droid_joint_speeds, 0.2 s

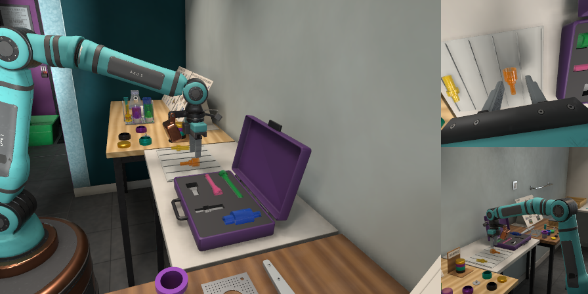R joints 37 11 97 0 73 162, 616 -416 69, 0 0 -100, -31 -95 0, 46. Camera 43 -1137 452, 65 67 -37, 72 -69 4

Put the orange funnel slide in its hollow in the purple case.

[-0.03, 0.00, -0.01, -0.03, 0.00, 0.19, 0.58]
